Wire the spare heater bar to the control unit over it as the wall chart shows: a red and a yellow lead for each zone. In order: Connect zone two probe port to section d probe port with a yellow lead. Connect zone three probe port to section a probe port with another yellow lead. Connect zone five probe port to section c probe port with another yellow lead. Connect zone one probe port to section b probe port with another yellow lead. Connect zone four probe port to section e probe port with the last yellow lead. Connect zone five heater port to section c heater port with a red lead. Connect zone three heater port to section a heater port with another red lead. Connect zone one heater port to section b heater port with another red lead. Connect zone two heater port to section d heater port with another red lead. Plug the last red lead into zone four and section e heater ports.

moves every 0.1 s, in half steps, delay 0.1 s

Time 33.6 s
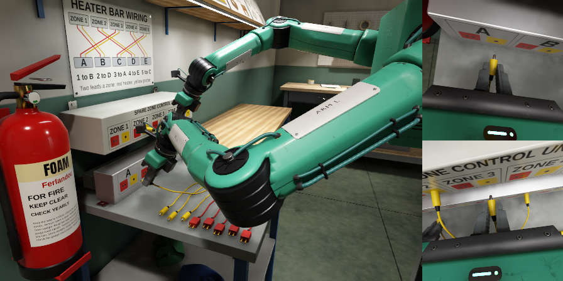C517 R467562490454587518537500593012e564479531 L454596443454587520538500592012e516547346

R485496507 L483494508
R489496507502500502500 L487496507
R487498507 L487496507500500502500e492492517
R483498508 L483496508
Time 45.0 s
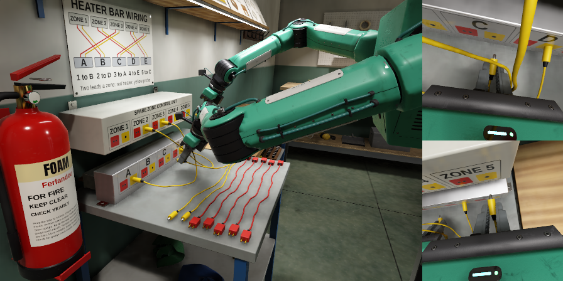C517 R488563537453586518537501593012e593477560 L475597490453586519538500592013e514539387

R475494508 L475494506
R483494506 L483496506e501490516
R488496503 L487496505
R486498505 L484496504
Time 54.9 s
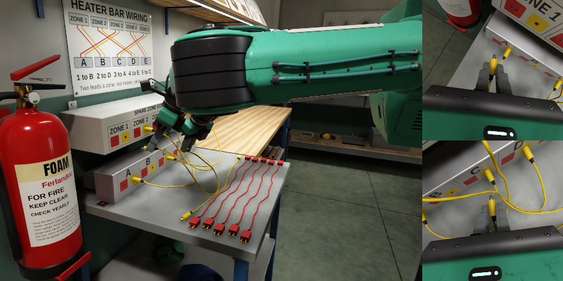C517 R478583476462587532564500577012e556492519 L459565434450587502505500600012e504505342

R447552449500466502500 L468490539502538500500
R459544462500470502500 L475496532502534500500
R474534475500476500500 L486502523500526502500
R489516489500486500500 L495500512500514502500
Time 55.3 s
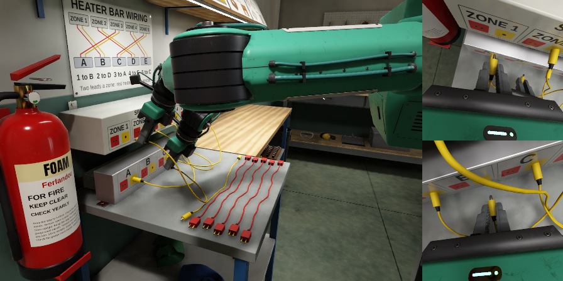C517 R466594464455586522543500590012e552502509 L452563442453587516532500595012e503505343

L500498504e500498504
Le500496504
hold
R502500502
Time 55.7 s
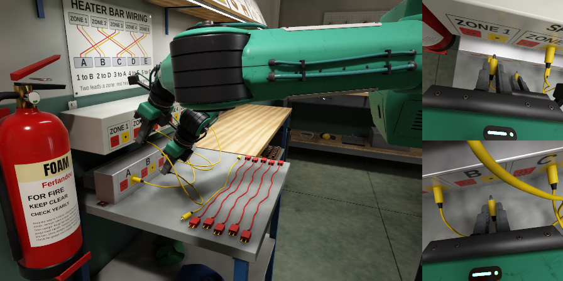C517 R464596463453586519537500593012e552504507 L451563444454587519538500592012e503504344

hold
hold
L506496503
hold
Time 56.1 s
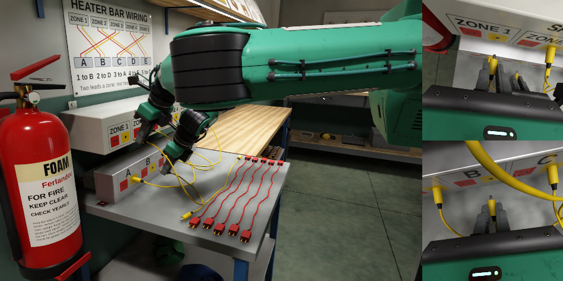C517 R464596463454586519537500593012e552504507 L451564444454587519538500593012e503504344

hold
L502498500
hold
R497496506 L496496504
R489494515 L481494508500502500500
R482494520 L473494510
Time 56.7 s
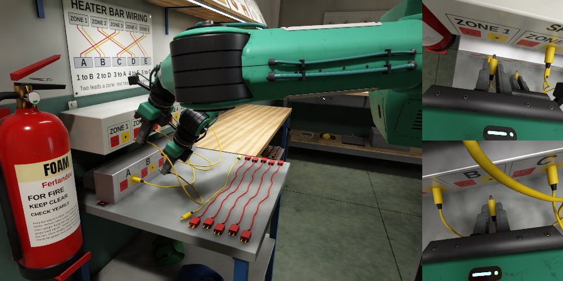C517 R463596463454586519537500593012e552504507 L450563444454587519538500592012e503504345

R480496516 L477496512
R483496510 L481496510
R485496507 L485496507
R487496507500500502500 L487496507
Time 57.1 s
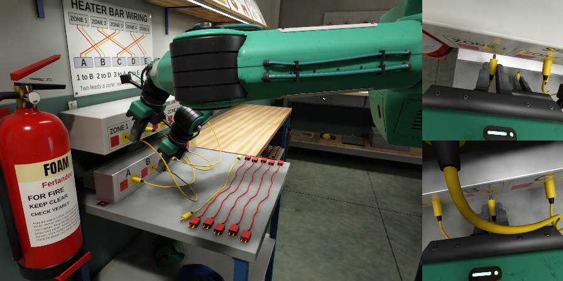C517 R459596466454587519537500593012e551506506 L445563446454587519539500592012e502505348

R485496509 L485496509
R481496512500500502500 L479496510502500504500
R477496512502500504500 L475496512
R477496512 L475496512
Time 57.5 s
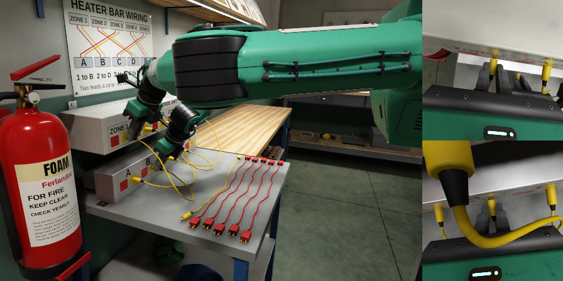C517 R456595467454587518537500593012e551507505 L443563447455587519539500592012e502505350

hold
L479498510503500506500
hold
hold
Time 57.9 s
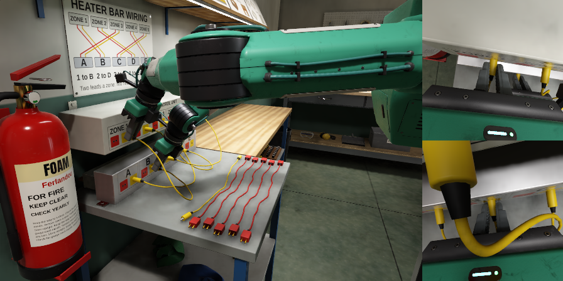C517 R456595467454587519537500593012e551508503 L442563447455587519538500592012e502506352

R489496507500500504500 L489498507
R498498504 L496498504502500504500e501490492
R504498502500500502500 L502498500e501494492
R508498501 L506498499e501502494
L506498499
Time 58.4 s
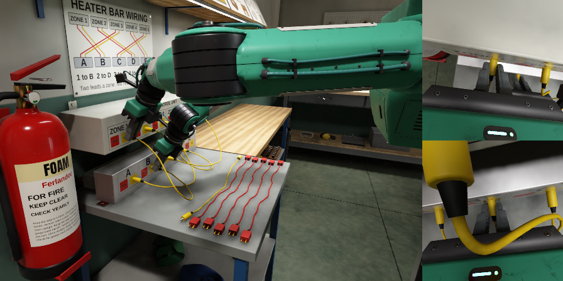C517 R456595467453586518537500593012e551507505 L442563447454587519538500592012e502504351

L506498501500500500500
hold
hold
R508498501500500500510 L506498499500502500511
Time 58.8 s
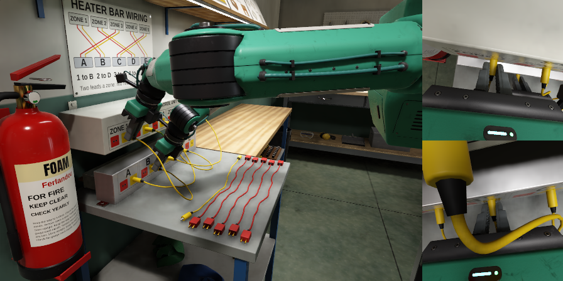C517 R456595467453586518537501593012e551507506 L442563447454587519538500592012e502504350

R506498501
L506498501
hold
hold
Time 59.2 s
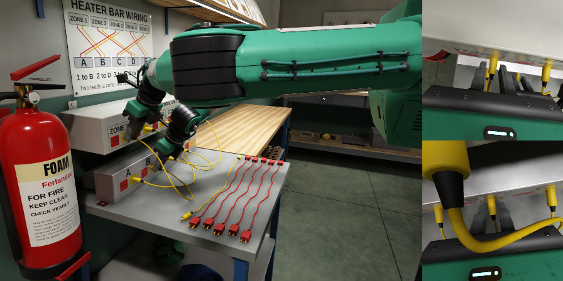C517 R456595467453586519537500593022e551507506 L443563447454587520539500592023e502504349

R502498502
R504494500 L504496500
R520482496 L514492495500498500500
R541468492500504500500 L527486488500496500500
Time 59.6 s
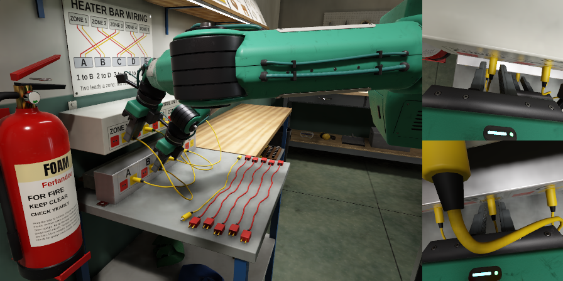C517 R456595467453586519537500593022e551507506 L443563447454587520539500592023e502504349

R561454494500518500500 L542486480500484500500
R574446499500530498500 L551488475498470500500
R579446509498536498500 L551494471498464500500e500496496
R582452522498538500500 L551500469500464500500e501494494
